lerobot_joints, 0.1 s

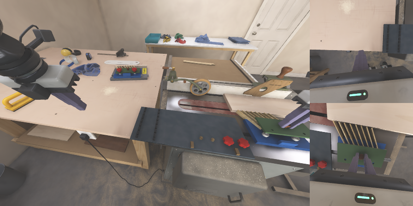R joints 80 82 -74 81 88 -96 7, 410 -575 996, 0 0 -100, -15 -99 0, 20. L joints 98 64 -70 127 93 -101 63, 408 260 1113, 31 0 -95, 0 -100 0, 0. Torso joints 402. Base. Head 0 44. Camera 152 0 1375, 72 0 -69, 0 -100 0
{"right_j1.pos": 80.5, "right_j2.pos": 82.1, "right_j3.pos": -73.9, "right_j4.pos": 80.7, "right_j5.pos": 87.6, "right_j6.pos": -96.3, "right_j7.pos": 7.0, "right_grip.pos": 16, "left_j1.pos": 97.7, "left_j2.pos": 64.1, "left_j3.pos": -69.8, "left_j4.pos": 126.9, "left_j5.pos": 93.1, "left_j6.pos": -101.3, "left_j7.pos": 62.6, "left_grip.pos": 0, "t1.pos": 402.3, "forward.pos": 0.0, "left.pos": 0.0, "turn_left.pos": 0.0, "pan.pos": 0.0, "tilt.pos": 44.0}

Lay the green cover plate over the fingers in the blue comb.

{"right_j1.pos": 79.9, "right_j2.pos": 82.1, "right_j3.pos": -74.1, "right_j4.pos": 80.7, "right_j5.pos": 87.6, "right_j6.pos": -95.6, "right_j7.pos": 6.9, "right_grip.pos": 0, "left_j1.pos": 97.7, "left_j2.pos": 64.0, "left_j3.pos": -69.8, "left_j4.pos": 126.9, "left_j5.pos": 93.1, "left_j6.pos": -101.3, "left_j7.pos": 62.6, "left_grip.pos": 0, "t1.pos": 402.3, "forward.pos": -0.1, "left.pos": 0.0, "turn_left.pos": 0.0, "pan.pos": 0.1, "tilt.pos": 43.9}
